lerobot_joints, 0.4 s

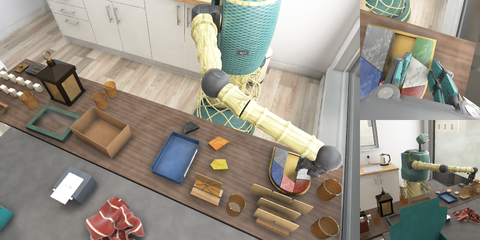R joints 92 -3 78 57 118 85 -101, 791 255 47, -32 13 -94, 38 92 -1, 51. Torso joints 573. Base. Camera 1312 -231 1002, -62 -7 -78, -8 100 -2
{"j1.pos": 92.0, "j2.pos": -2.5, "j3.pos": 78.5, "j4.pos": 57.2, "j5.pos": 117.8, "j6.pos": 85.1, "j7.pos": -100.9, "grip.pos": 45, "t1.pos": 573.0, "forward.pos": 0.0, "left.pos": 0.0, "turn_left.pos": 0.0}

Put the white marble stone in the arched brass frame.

{"j1.pos": 91.6, "j2.pos": -2.6, "j3.pos": 78.4, "j4.pos": 57.0, "j5.pos": 117.6, "j6.pos": 84.8, "j7.pos": -101.3, "grip.pos": 37, "t1.pos": 573.0, "forward.pos": 0.0, "left.pos": 0.0, "turn_left.pos": 0.0}
